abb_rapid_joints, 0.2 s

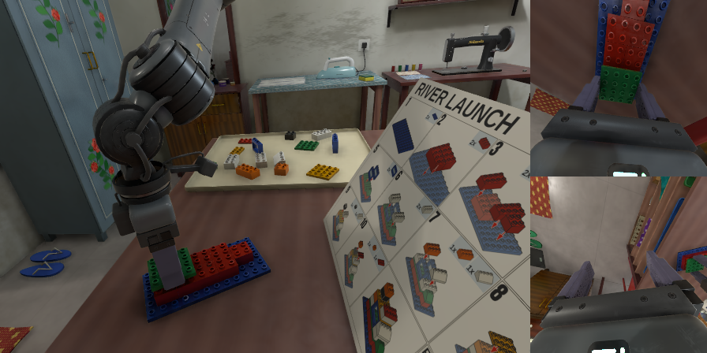R joints -22 4 -15 119 -15 -97 31, 280 -146 213, 0 0 -100, 0 100 0, 94. L joints 23 12 -42 55 -47 -57 -6, 435 128 51, 0 0 -100, 100 8 0, 62. Torso joints 662. Base. Camera 809 172 351, -85 28 -45, 35 93 -9
T_ROB_R: MoveAbsJ [-22.3,4.4,-15.3,119.3,-15.5,-97.0,31.2], vmax, fine, tool0;
T_ROB_R: g_MoveTo 94.0;
T_ROB_L: MoveAbsJ [23.2,11.8,-42.1,55.3,-47.3,-56.6,-5.9], vmax, fine, tool0;
T_ROB_L: g_MoveTo 62.5;
Set_torso [662.0];
Set_base [0.0,0.0,0.0];

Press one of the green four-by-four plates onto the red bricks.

T_ROB_L: MoveAbsJ [23.4,11.6,-42.7,54.3,-46.4,-55.9,-6.5], vmax, fine, tool0;
T_ROB_L: g_MoveTo 51.2;
Set_base [0.1,0.0,0.0];
